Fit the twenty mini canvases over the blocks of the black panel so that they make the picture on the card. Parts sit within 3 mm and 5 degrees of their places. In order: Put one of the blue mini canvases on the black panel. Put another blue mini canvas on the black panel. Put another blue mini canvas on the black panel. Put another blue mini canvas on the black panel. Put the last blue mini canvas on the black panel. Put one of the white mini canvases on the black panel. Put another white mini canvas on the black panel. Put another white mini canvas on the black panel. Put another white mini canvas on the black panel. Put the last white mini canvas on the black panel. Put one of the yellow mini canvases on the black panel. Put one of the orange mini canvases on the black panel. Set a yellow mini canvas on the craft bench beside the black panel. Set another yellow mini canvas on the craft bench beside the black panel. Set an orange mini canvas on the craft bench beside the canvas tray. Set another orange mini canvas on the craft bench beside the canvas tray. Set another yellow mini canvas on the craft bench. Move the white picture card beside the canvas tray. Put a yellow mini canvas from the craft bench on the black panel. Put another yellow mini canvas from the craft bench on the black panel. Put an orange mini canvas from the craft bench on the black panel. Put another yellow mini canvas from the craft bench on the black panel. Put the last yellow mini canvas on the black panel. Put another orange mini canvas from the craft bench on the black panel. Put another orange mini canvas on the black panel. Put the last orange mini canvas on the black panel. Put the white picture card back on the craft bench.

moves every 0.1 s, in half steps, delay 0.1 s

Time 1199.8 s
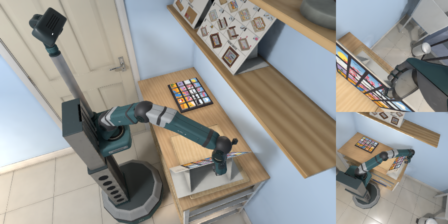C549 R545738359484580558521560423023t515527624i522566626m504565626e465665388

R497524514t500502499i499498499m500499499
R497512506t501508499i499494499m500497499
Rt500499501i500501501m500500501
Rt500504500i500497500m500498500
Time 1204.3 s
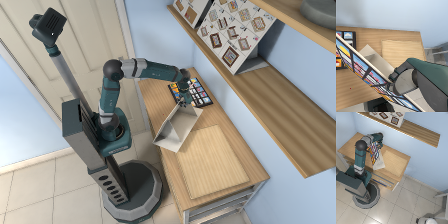C549 R504727461448580530570560461000t515539624i521551624m505552624e431636426

R455498610500466502500
R457498610500468500500
R455498612502468500500
R455498612500468500500
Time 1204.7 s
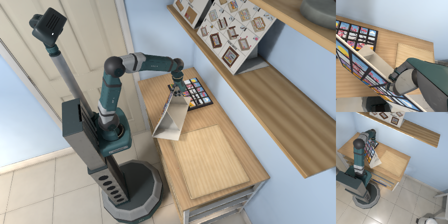C549 R494726483442580517577560478000t515539624i521551624m505552624e430637433

R455498610500470500500
R455498610500472500500
R453498610502472500500
R453500612502472500500
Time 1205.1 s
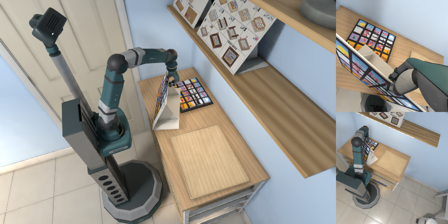C549 R485726505440580504580560495000t515539624i521551624m505552624e431639442

R455500612500474500500
R455498612500474500500
R455498610502476500500
R454498608502478500500
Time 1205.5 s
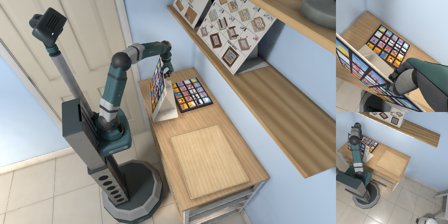C549 R475726528440580492579560510000t515539624i521551624m505552624e432645455

R456498604500480500500
R461500597500480500500
R469502577502484500500
R476506558502490500500
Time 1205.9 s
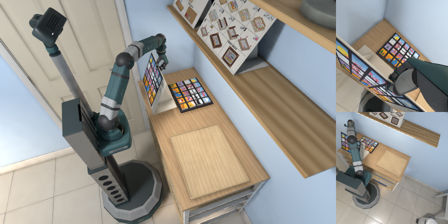C549 R467727548442580483577560522000t515539624i521551624m505552624e433654468

R491514535502494500500t504527487m500490495
R500528520
R509540509
R512546505
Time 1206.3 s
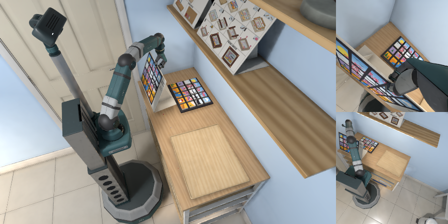C549 R465731555443580481576560525000t515539624i521551624m505552624e433661475

R514548503
R514548503
R512542503
R510532503
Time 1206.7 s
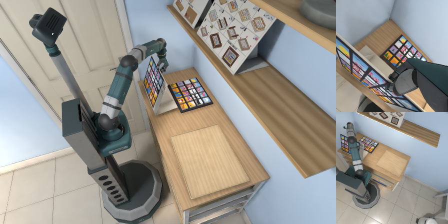C549 R468741556443580482576560525000t516539624i521551624m504552624e435665477

R504520500
hold
R500502498
hold
hold
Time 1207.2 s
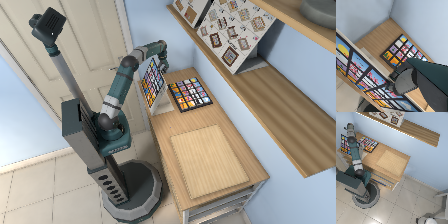C549 R469744556443580482576560525000t516539624i521551624m504551624e436667478

R500500500
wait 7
R500500500500500500500t502520492i499488495m500494497
Rt500506498i500496498m500498499
Rt500499500i500501500m500501500
Rt500497500i500503500m500503500
Rt500495500i500506500m500507500
Rt500482500i500522501m500516501
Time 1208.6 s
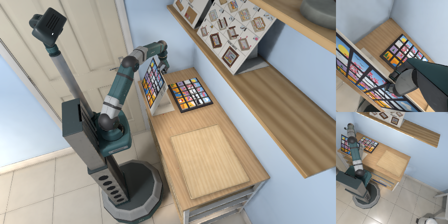C549 R469744556443580482576560525002t515536624i521553625m504554624e436667478

Rt500482500i500520501m500519501
Rt500487500
Rm500508500
hold
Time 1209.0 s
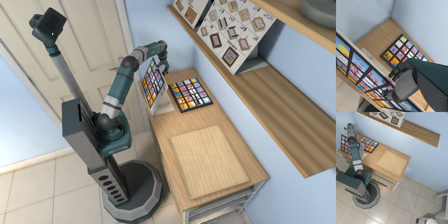C549 R469744556443580482576560525038t515520624i521574625m504572625e436667478

hold
hold
R502496500
R510484501
R518470504
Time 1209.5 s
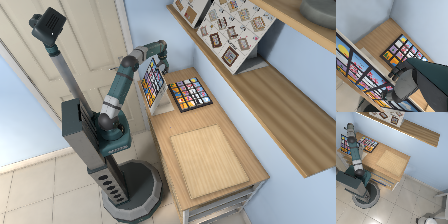C549 R469744556443580482576560525040t515519624i521574625m504574625e436667478

R529452509
R533442509
R526458506
R512478503
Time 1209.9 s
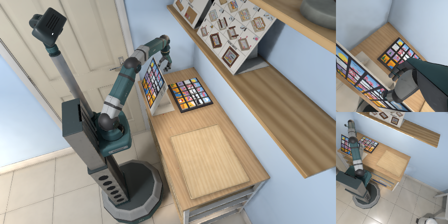C549 R475734558443580482576560525040t515519624i521574625m504574625e439670479

hold
hold
hold
R495494489500492500500t500493500i500507500m500507500
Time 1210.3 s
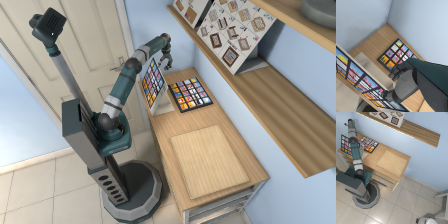C549 R475733558443580482576560525040t515519624i521574625m504574625e440671480

R486486477498484500500t500481500i500519500m500519500
R474474457500470500500t500471499i500526500m500530500
R463464440500458500500t500475499i500521500
R459458428500450500500m500515499
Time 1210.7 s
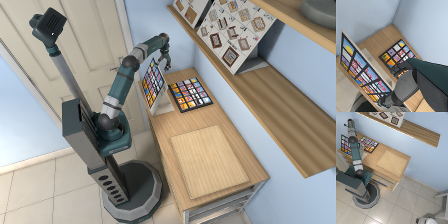C549 R472729552447580473571560536084t515498625i521596626m504597626e437665477

R455456423500448500500i500506498
R455456423498446500500m500502500
R455456423498446500500
R460460432498450500500
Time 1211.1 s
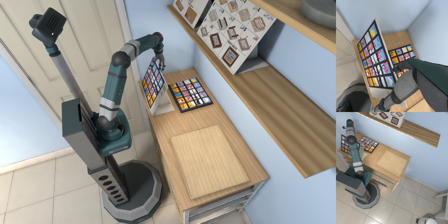C549 R463721536460580456553560560096t515488623i521602626m504606625e429650464

R467468445498460500500
R479480466498474502500
R492490483498488502500
hold
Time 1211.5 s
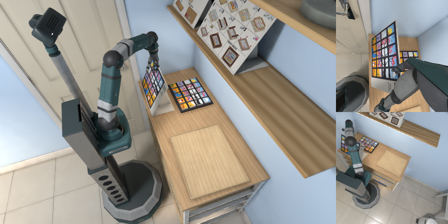C549 R458715526472580447537560571096t515488623i521601626m504606625e423642454

hold
R500500500500500500500
hold
hold
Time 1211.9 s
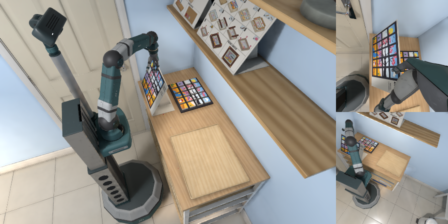C549 R458715525473580446536560571096t515488623i521601626m504606625e423642454

hold
hold
hold
hold
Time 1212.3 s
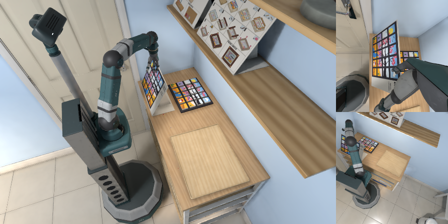C549 R458715525473580446536560571096t515488623i521601626m504606625e423642454

done
